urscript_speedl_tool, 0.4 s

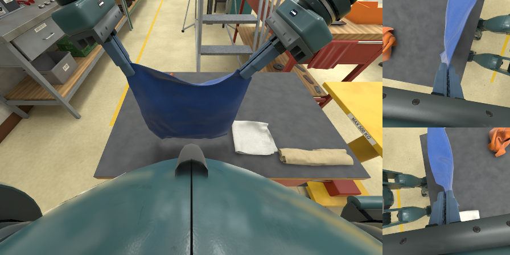R 119 178 277, -58 81 0, 1 0 100, 3. L -136 177 284, 25 97 1, 1 1 -100, 2. Base. Head 0 54. Camera 1300, 0 81 58, 100 0 0

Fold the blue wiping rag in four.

speedl(in_tool([0.000, 0.000, 0.000, 0.00, 0.00, 0.00]), a=5) # right
rq_move(242) # right
speedl(in_tool([-0.001, 0.000, -0.001, 0.00, -0.02, 0.01]), a=5) # left
rq_move(250) # left
set_base([0.000, 0.000, 0.000])
set_head([0.00, 0.00])
